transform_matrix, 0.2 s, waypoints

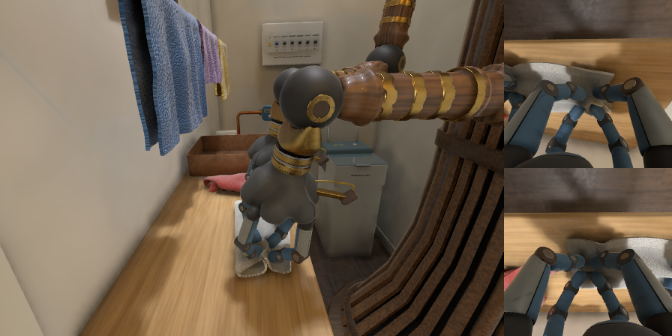R 523 77 886, 23 0 -97, 68 71 16, 20, tips 0 -21 174, 18 0 172, 0 18 172, -17 0 172. L 528 244 891, 23 -16 -96, -66 70 -27, 26, tips 0 24 174, 19 1 172, 0 -22 173, -18 0 172. Base. Camera 534 632 1202, 3 -93 -36, -100 -2 -3
right matrix: -0.694 0.683 0.227 0.523 0.702 0.712 0.003 0.077 -0.160 0.161 -0.974 0.886; gripper: 0.020; thumb: 0.000 -0.021 0.174; index: 0.018 0.000 0.172; middle: 0.000 0.018 0.172; ring: -0.017 0.000 0.172
left matrix: -0.714 -0.662 0.227 0.528 -0.698 0.698 -0.161 0.244 -0.052 -0.274 -0.960 0.891; gripper: 0.026; thumb: 0.000 0.024 0.174; index: 0.019 0.001 0.172; middle: 0.000 -0.022 0.173; ring: -0.018 0.000 0.172
base: 0.000 0.000 0.000

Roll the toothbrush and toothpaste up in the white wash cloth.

right matrix: -0.693 0.682 0.234 0.525 0.702 0.712 0.004 0.077 -0.164 0.167 -0.972 0.885; gripper: 0.014; thumb: 0.000 -0.018 0.173; index: 0.014 0.000 0.171; middle: 0.000 0.015 0.171; ring: -0.015 0.000 0.171
left matrix: -0.714 -0.660 0.233 0.529 -0.698 0.698 -0.161 0.244 -0.056 -0.278 -0.959 0.889; gripper: 0.010; thumb: 0.000 0.021 0.174; index: 0.016 0.000 0.171; middle: 0.000 -0.015 0.171; ring: -0.016 0.000 0.171
